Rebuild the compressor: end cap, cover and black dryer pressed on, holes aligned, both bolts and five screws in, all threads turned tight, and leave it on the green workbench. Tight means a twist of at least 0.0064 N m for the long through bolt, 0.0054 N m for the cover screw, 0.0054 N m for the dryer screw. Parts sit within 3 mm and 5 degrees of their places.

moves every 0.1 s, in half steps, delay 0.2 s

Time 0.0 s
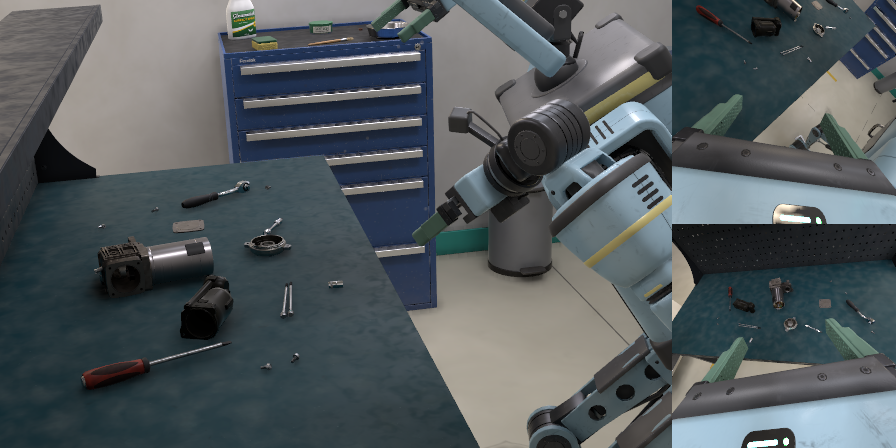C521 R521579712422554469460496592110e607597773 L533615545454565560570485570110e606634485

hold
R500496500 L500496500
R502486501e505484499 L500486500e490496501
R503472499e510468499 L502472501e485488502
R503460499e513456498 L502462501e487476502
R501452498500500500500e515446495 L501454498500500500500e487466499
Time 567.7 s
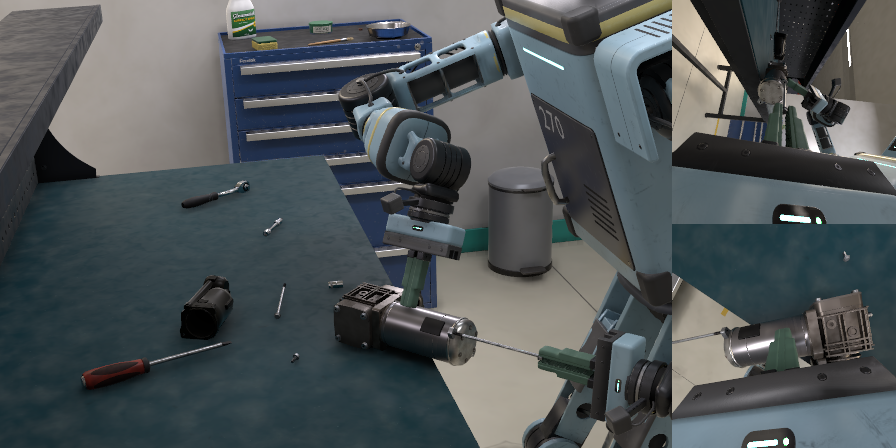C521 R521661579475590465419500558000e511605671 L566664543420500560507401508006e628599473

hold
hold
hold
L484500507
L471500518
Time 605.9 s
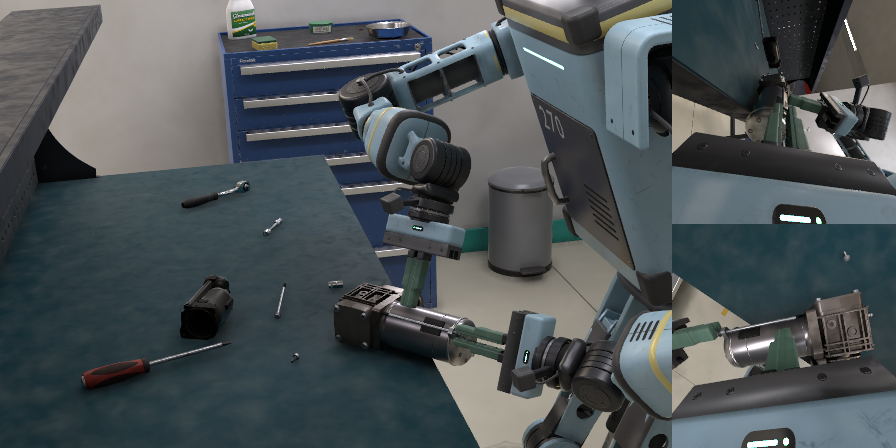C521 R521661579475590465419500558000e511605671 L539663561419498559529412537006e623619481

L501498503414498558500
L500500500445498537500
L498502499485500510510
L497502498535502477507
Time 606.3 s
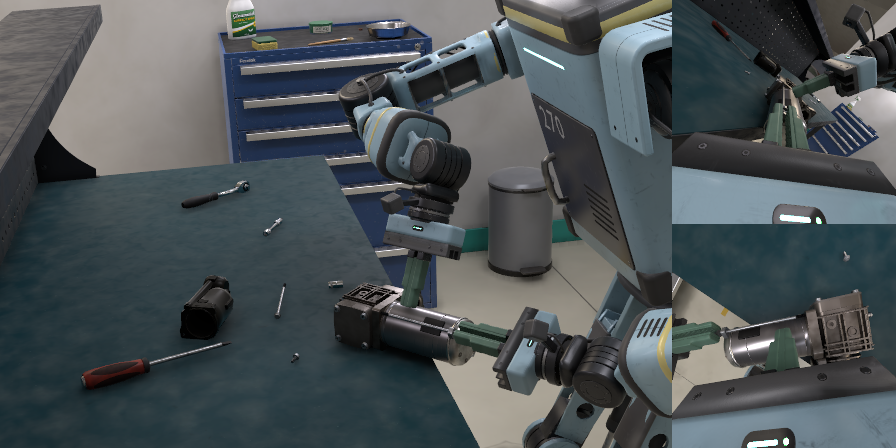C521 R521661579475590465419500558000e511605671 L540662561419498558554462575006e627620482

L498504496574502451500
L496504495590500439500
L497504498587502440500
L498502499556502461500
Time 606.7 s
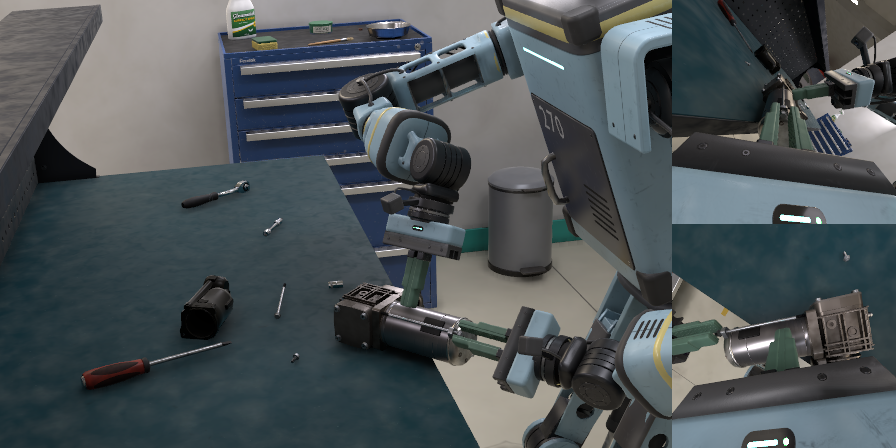C521 R521661579475590465419500558000e511605671 L539663561419498558536420548013e624619481

L499502497513500489486
L500500500465498523500
L499498502426498549500
L501498503410500561500
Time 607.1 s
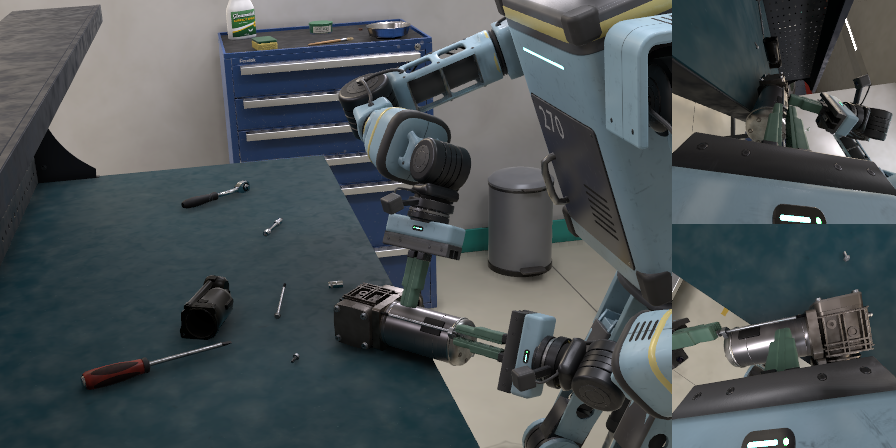C521 R521661579475590465419500558000e511605671 L539663561419498558528411537006e623619481

L501498503413500560500
L500500500444498539500
L498500499485500510510
L497502498535502477507
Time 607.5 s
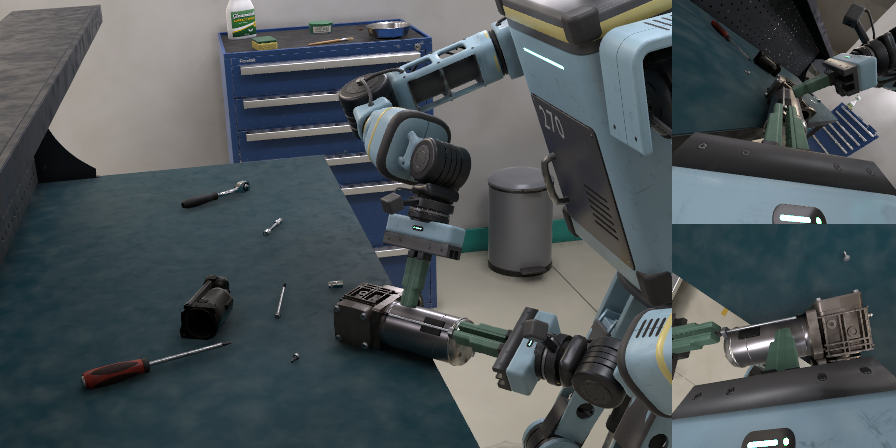C521 R521661579475590465419500558000e511605671 L539663561419498558555462575006e627620482

L498504496574502451500
L498504496591500438500
L497504498587500440500
L497502498555502463500
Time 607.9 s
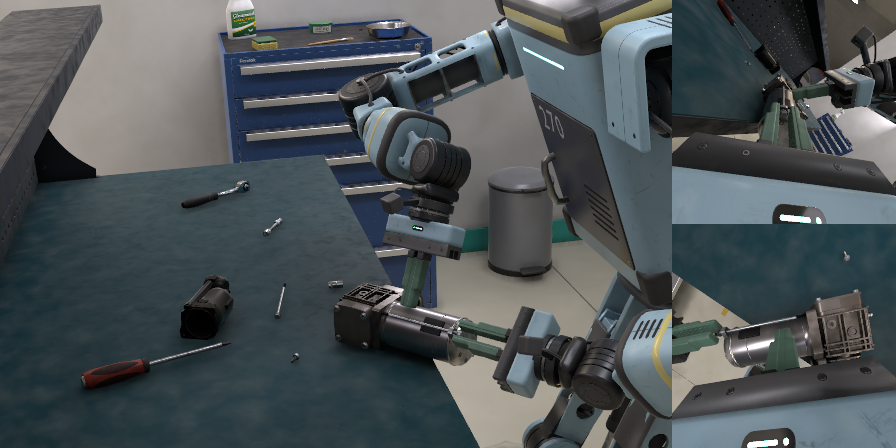C521 R521661579475590465419500558000e511605671 L539663561419498558536420548013e624619481

L499502497515502490486
L500500500466500522500
L499498502426498549500e523510509
L501498503409498562500
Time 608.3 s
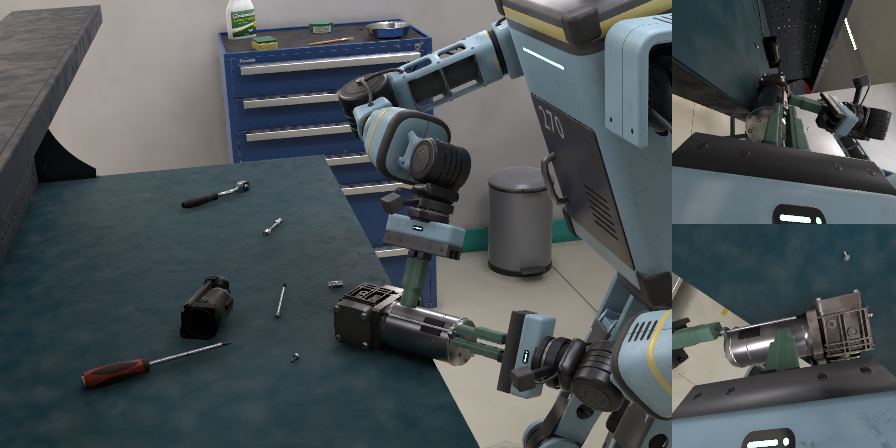C521 R521661579475590465419500558000e511605671 L539663561419498559524408531006e622618480

L501498503413498560500
L500500500446498535500
L500500500483500513500
hold
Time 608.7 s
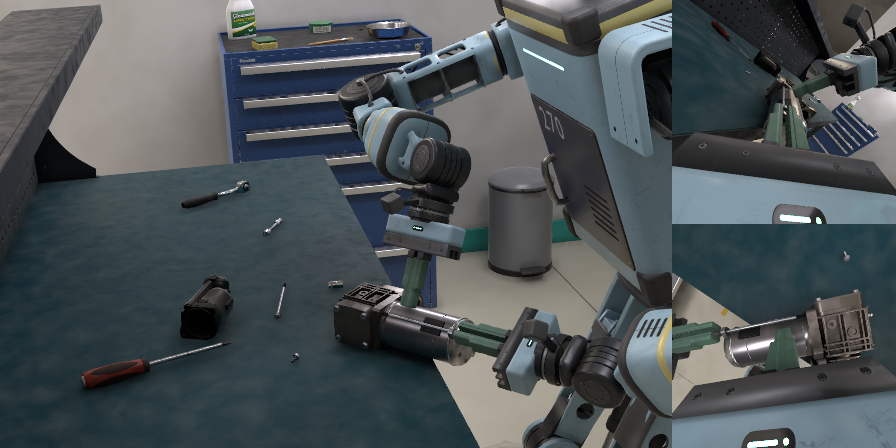C521 R521661579475590465419500558000e511605671 L539663561419498558554459574006e627620482

L498502499500500500500
hold
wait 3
L499502497540500472510
L499502495577502446507
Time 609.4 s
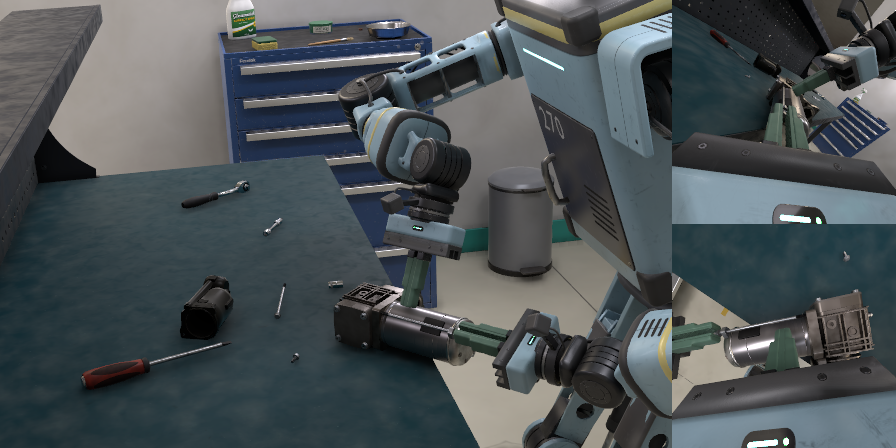C521 R521661579475590465419500558000e511605671 L539663561419498558555463575006e627620483

L497502493590502439500
L496504495583500443500
L497504498555500463500
L498500499515500490486
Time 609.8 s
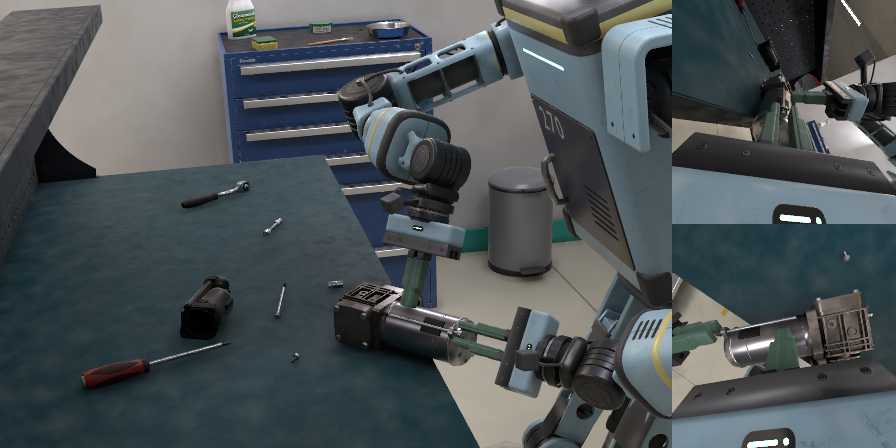C521 R521661579475590465419500558000e511605671 L539663560419499558526410535013e623618480

L500498500465500523500
L500496500426500549500
L501496503410500561500
L501498503414498558500
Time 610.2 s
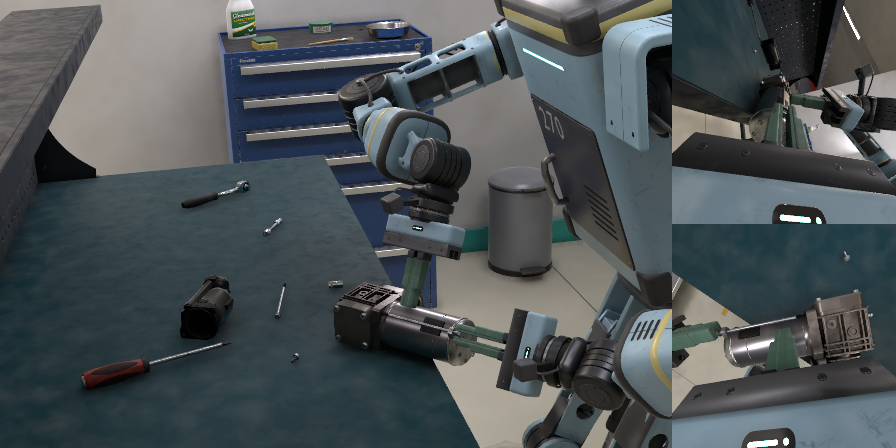C521 R521661579475590465419500558000e511605671 L539663561419499558533416544007e623618481

L502500501445498537500
L500502500487500511510
L499502497535502477507
L496502495574502451500
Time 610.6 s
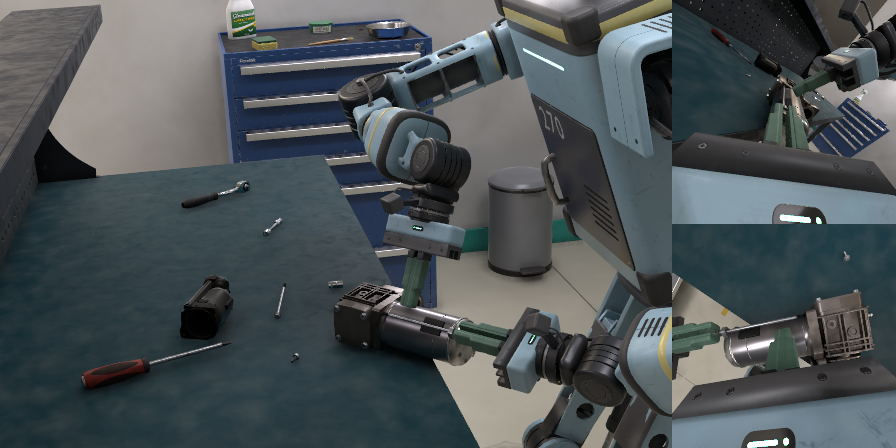C521 R521661579475590465419500558000e511605671 L540663561419499558554461575013e627620482

L496504495590502439500
L497506498587502440500
L498504499556500461500
L498502499513500489486
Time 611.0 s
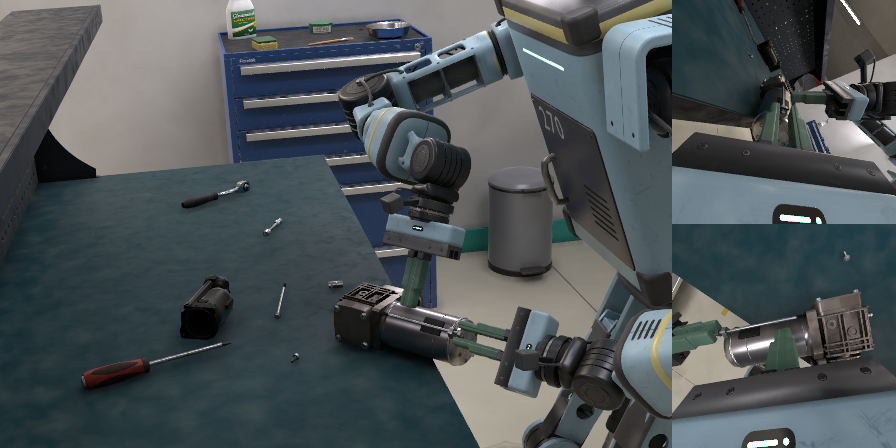C521 R521661579475590465419500558000e511605671 L539663561419498559527410534013e623618480

L500500500465500523500
L500496500426498549500
L502496501410498561500
L502498501413500560500
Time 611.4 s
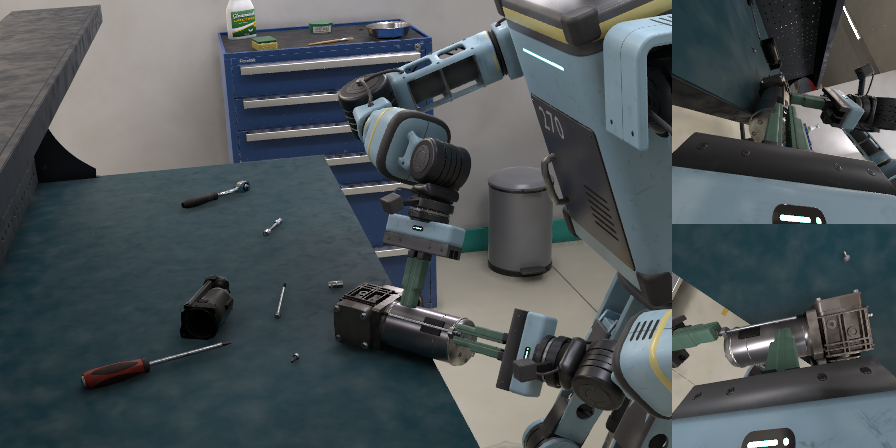C521 R521661579475590465419500558000e511605671 L539663561419499558533416544006e623618480

L500498500444500539500
L498500499487500511510
L498500496535500477507
L498504496575502449500
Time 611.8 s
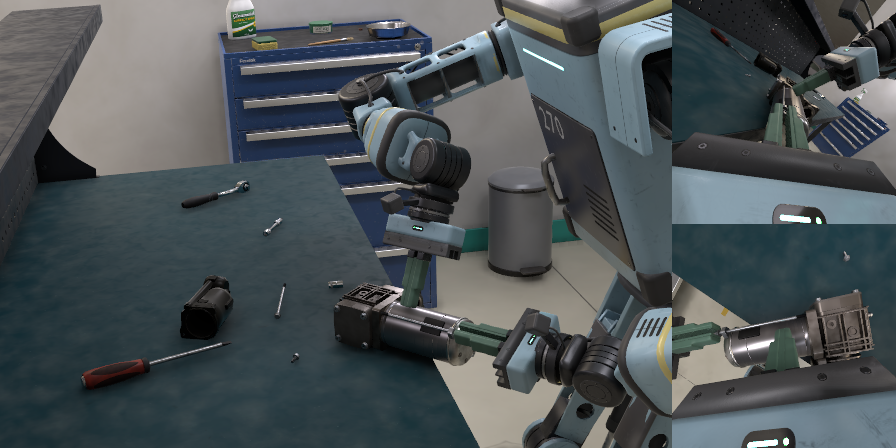C521 R521661579475590465419500558000e511605671 L539662561419499558554462575013e627620482

L498504496590502439500
L498506496586502442500
L497504498556500461500
L498502499516500489486
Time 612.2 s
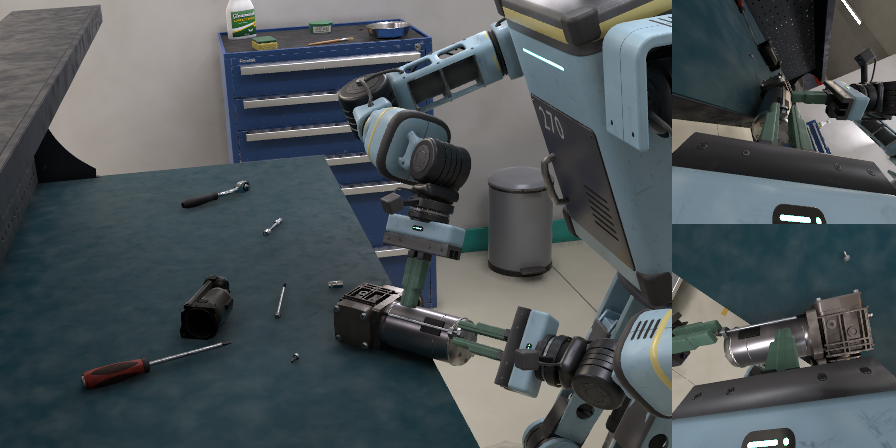C521 R521661579475590465419500558000e511605671 L539663561419498559527410534013e622618480

L500498500465500523500
L500496500425498551500
L502498501410498561500e526510511
L502498501414500558500
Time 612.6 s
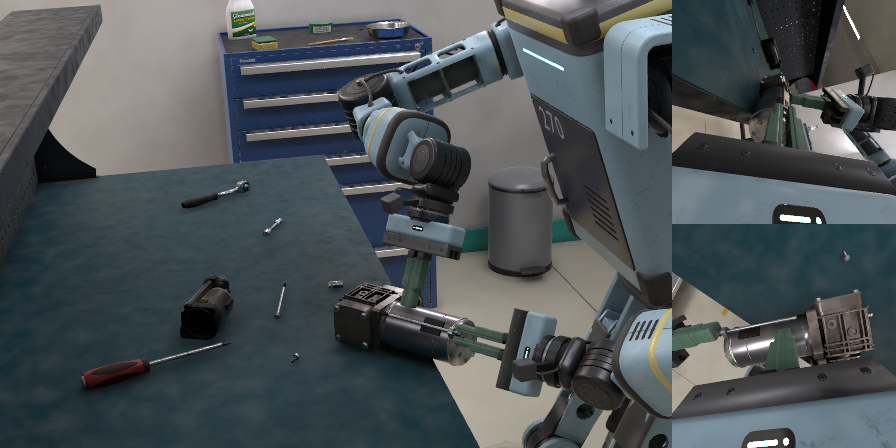C521 R521661579475590465419500558000e511605671 L539663561419499558538423551006e624619481

L502500501445500537500
L500500500487500511510
L499502497535500477507
L496504495574502451500
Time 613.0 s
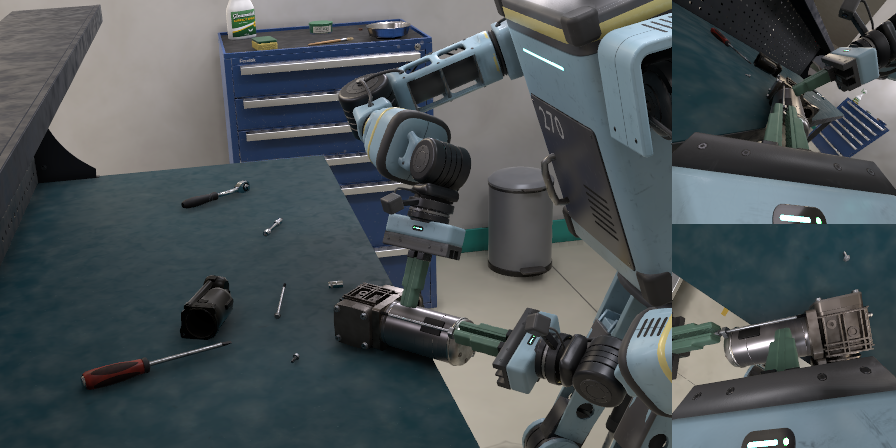C521 R521661579475590465419500558000e511605671 L539663561419499558554462575007e627620482

L496504495590502439500
L497504498587502440500
L498502499556500461500
L498502499513500489486
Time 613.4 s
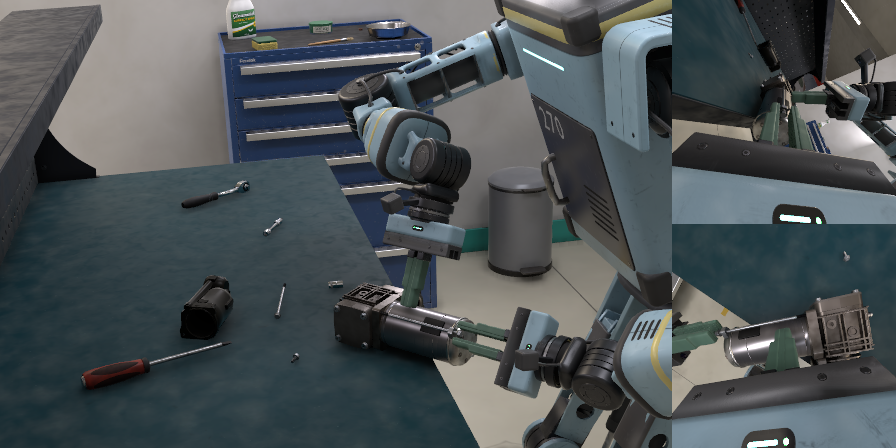C521 R521661579475590465419500558000e511605671 L539663561419498559527410534013e623618480

L500500500465500523500
L500498500426500549500
L502498501410498561500
L502498501416498559500
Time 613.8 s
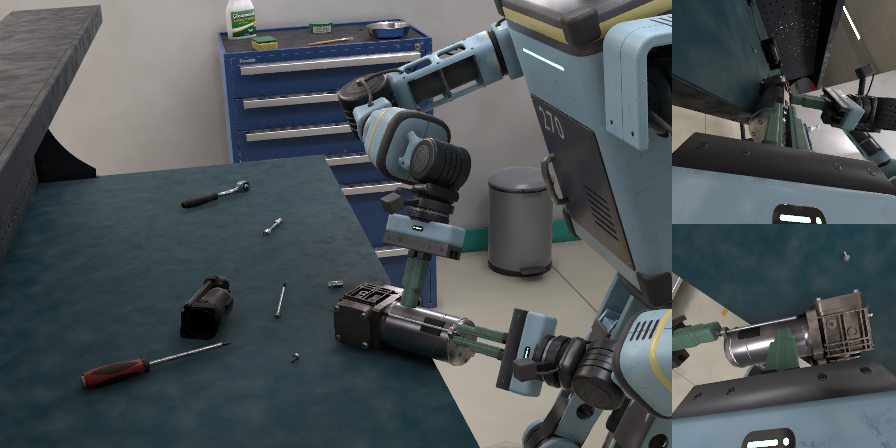C521 R521661579475590465419500558000e511605671 L539663561419499558533416544006e623618480

L500500500448500536500
L500500500480500514500
L498500499496500502500
hold
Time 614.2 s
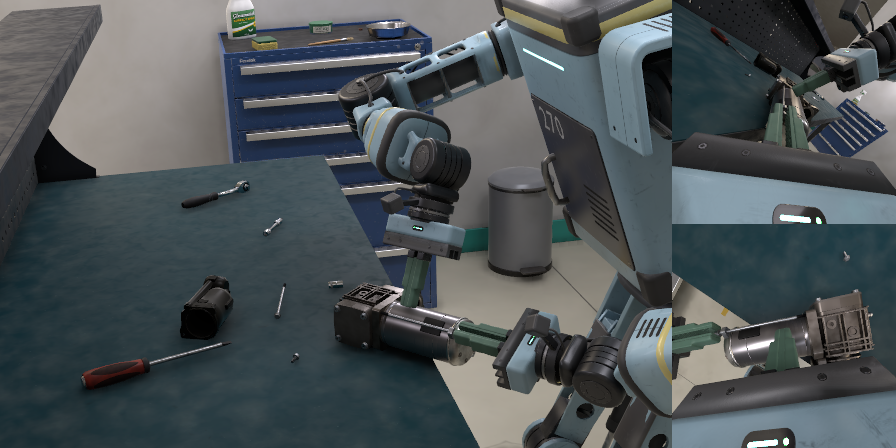C521 R521661579475590465419500558000e511605671 L539663561419499558555463575006e627620482

L499500497508500495510
L499502497539502474507
L498502496574502451500
L496502495590502439500
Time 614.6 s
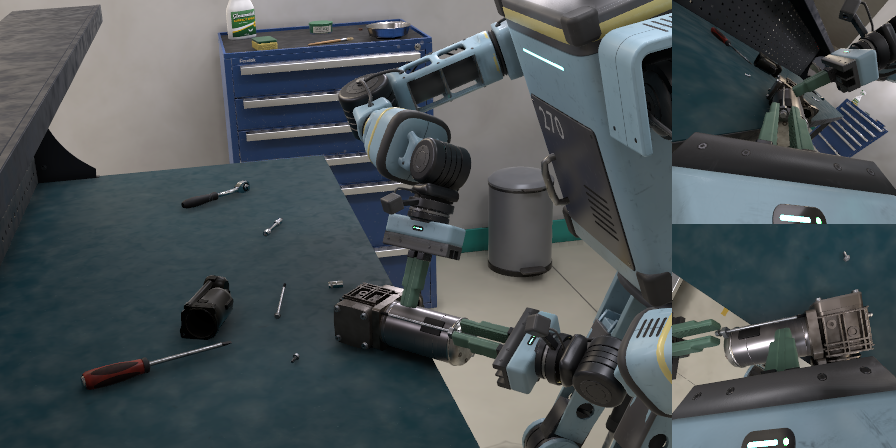C521 R521661579475590465419500558000e511605671 L540662561419498558553456573016e627620482

L498504496584502441500
L498504496553502462500
L498502499515500490486
L499500502467500524500
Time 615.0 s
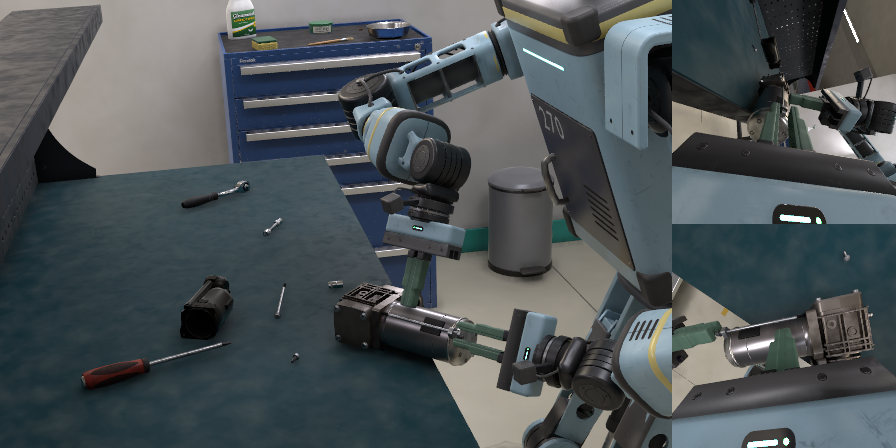C521 R521661579475590465419500558000e511605671 L539663560419499559523407530013e622618480

L499496502427498552500
L501496503410498561500
L501498503414498558500
L499500502444500539500
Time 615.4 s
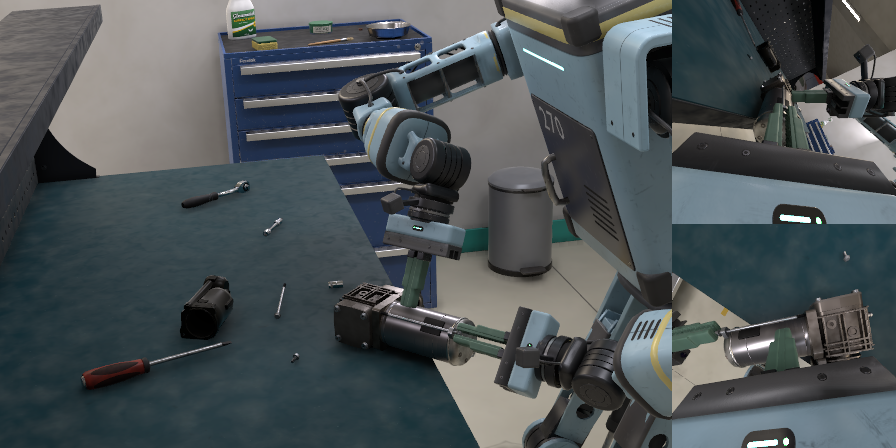C521 R521661579475590465419500558000e511605671 L539663561419499559546437563006e625619481

L498500499485500510510
L497502498535500477507
L497504498574502451500
L498504496590502439500
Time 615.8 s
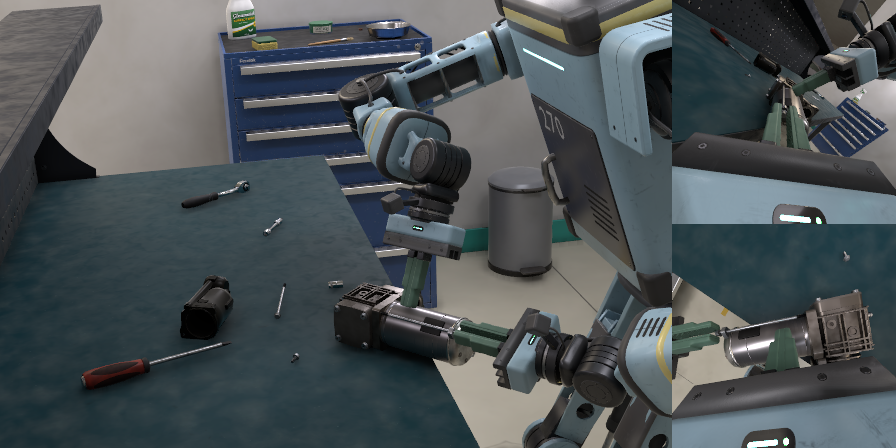C521 R521661579475590465419500558000e511605671 L540662561419499559553457573015e626619482

L498504496587502440500
L497504498556502461500
L498502499516500489486
L498498499465498523500
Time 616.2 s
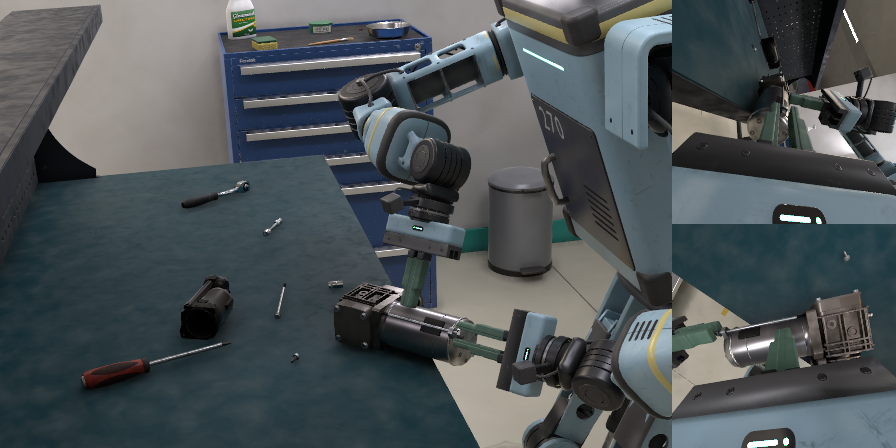C521 R521661579475590465419500558000e511605671 L539663561419498559522406527013e622618480

L500496500425498551500
L502496501410500561500e524508510
L502498501416500559500
L502498501446500540500
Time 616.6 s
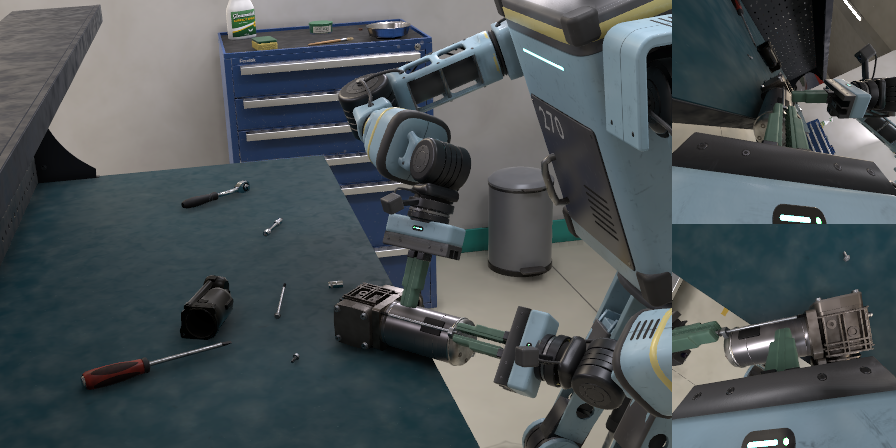C521 R521661579475590465419500558000e511605671 L539663561419499559542430557006e623618480

L500500500484500511510
L499502497535500477507
L498502496575500449500
L496504495591502438500
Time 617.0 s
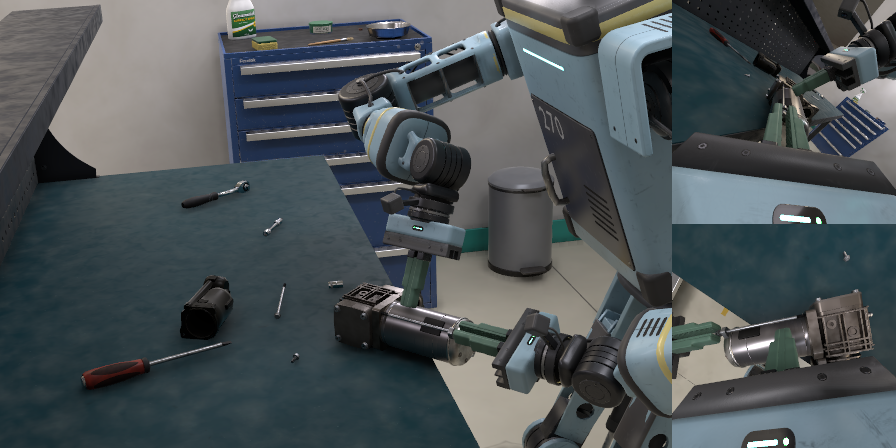C521 R521661579475590465419500558000e511605671 L540663561419498559552450570016e626619482

L497504498587502440500
L497504498555502463500
L498502499515500490486
L500500500465498523500
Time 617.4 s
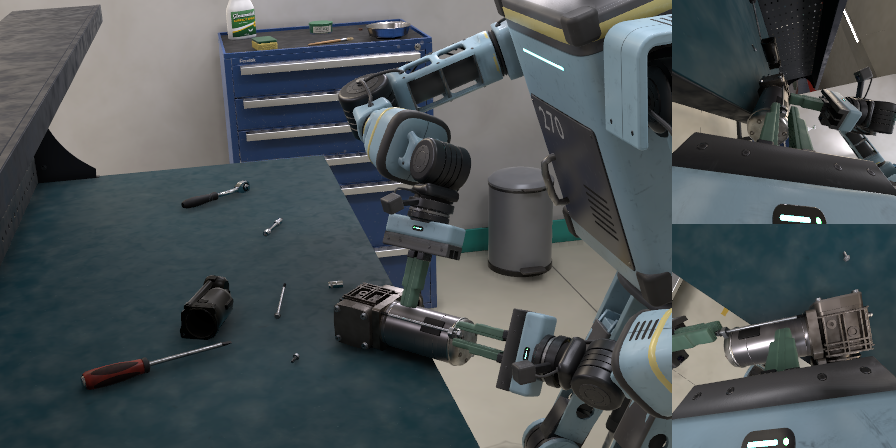C521 R521661579475590465419500558000e511605671 L539663561419498559522406527013e622618480

L502496501426498549500
L502498501410500561500
L502498501413500560500
L502500501444500539500
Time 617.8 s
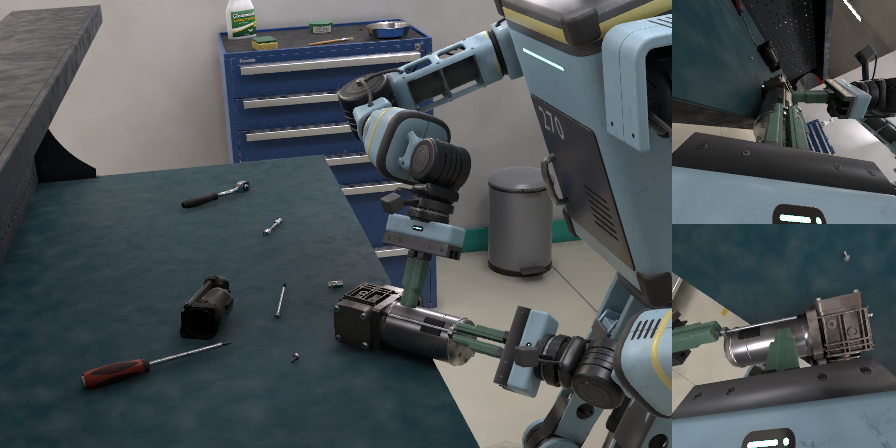C521 R521661579475590465419500558000e511605671 L539663561419499559546437562006e625619481

L501500498487500511510
L499502497535500477507
L498504496575502449500
L496504495591502438500
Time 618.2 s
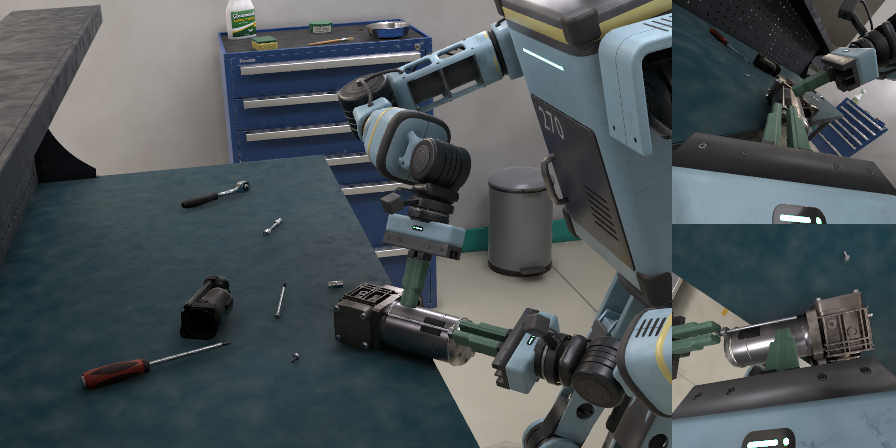C521 R521661579475590465419500558000e511605671 L540663561419499559552450570015e626619481

L497504498586502442500
L497502498555500463500
L498502499514500488486
L500500500466500522500
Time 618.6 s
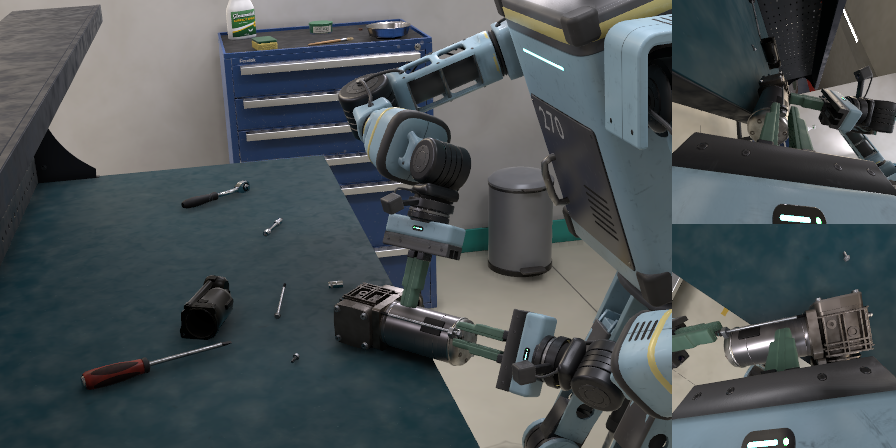C521 R521661579475590465419500558000e511605671 L539663561419498559522406527013e622618480

L500496500427500552500
L502496501411498563500
L502498501414498558500
L500498500446500535500
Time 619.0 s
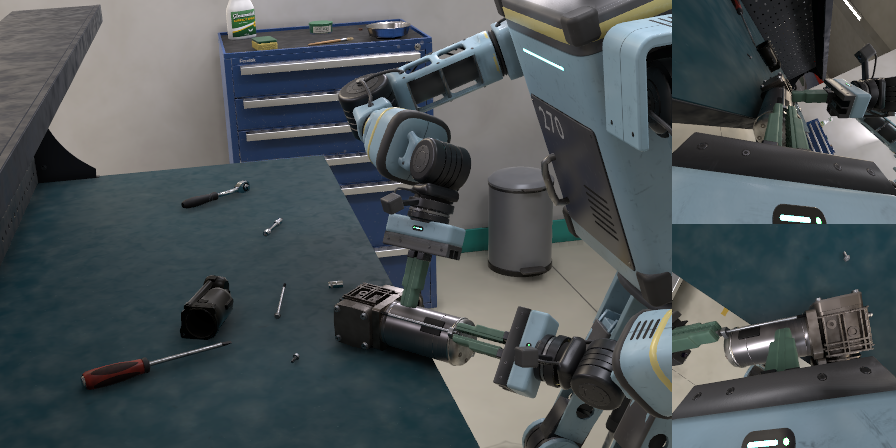C521 R521661579475590465419500558000e511605671 L539663561419498559547437562006e624619481

L500500500483500513500
L498500499498500503500
hold
L499500497508500495510
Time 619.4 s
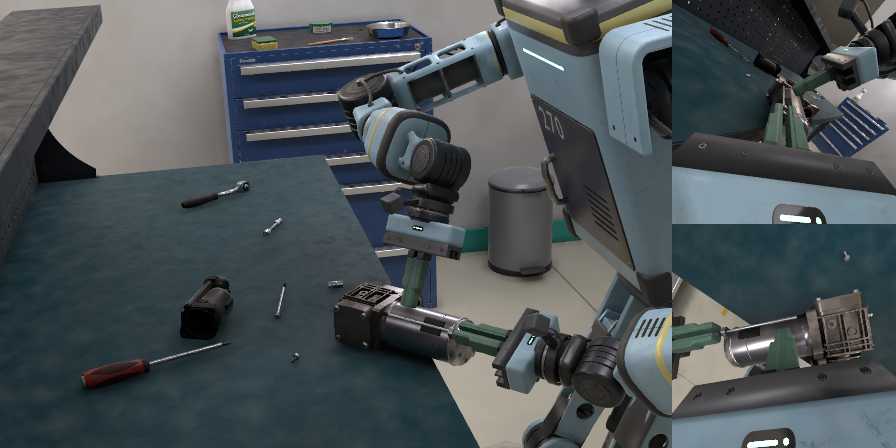C521 R521661579475590465419500558000e511605671 L539663561419499559555462575006e626620482

L498500496539500474507
L498502496573502453500
L498504496587502440500
L498504496584502441500
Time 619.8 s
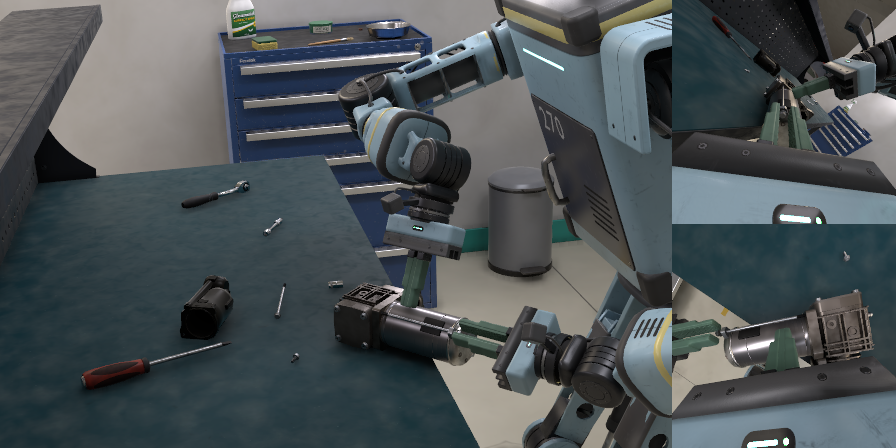C521 R521661579475590465419500558000e511605671 L539663561419498559545434560013e624619481

L497504498553500462500
L498502499513500489486
L500498500467500524500
L502496501427500552500
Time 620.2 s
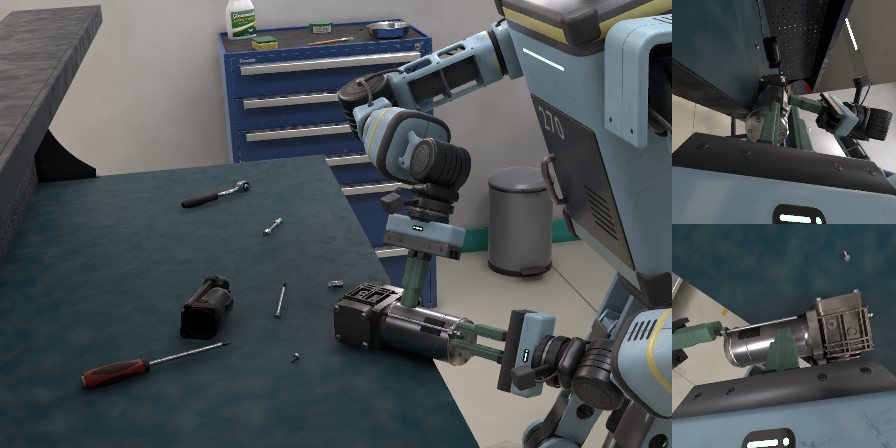C521 R521661579475590465419500558000e511605671 L539663560419499558522406528007e622618480

L502496501410498561500
L502498501414498558500
L502498501446500540500
L500500500486500512510
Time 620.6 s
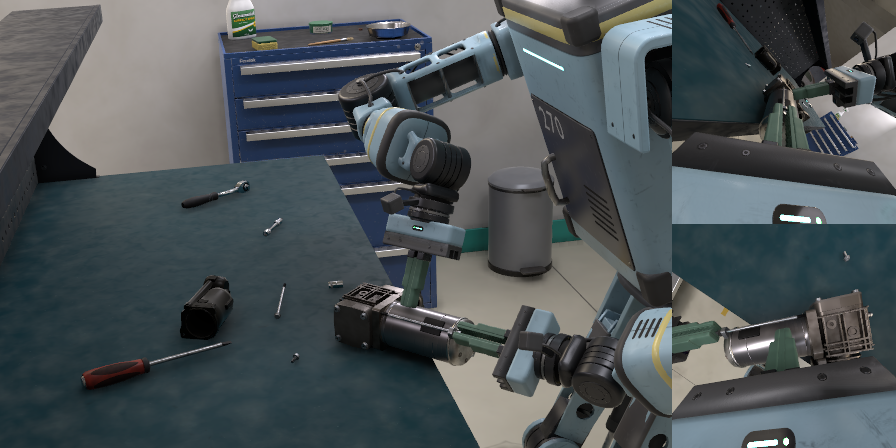C521 R521661579475590465419500558000e511605671 L539662561419499558552454572006e625619481

L499502497535500477507
L498504496575502449500
L496504495591502438500
L496504495587502440500
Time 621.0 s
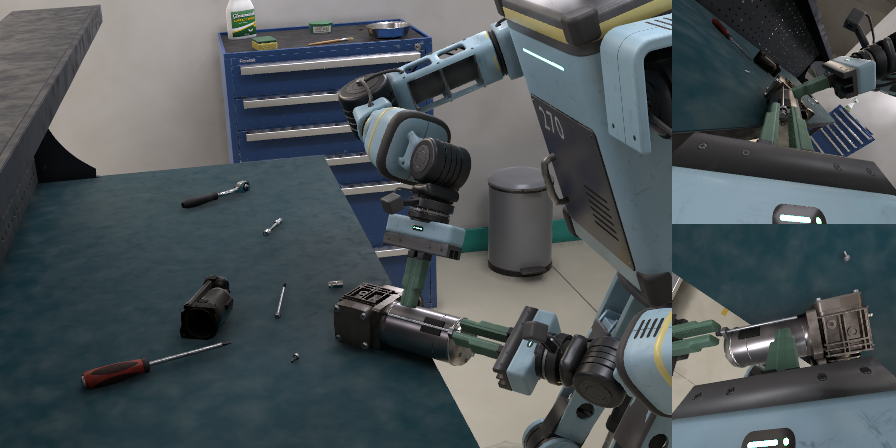C521 R521661579475590465419500558000e511605671 L540663561419498558549443566013e625619481

L498504499555502463500
L498502499515500490486
L500500500465500523500
L499496502426498549500
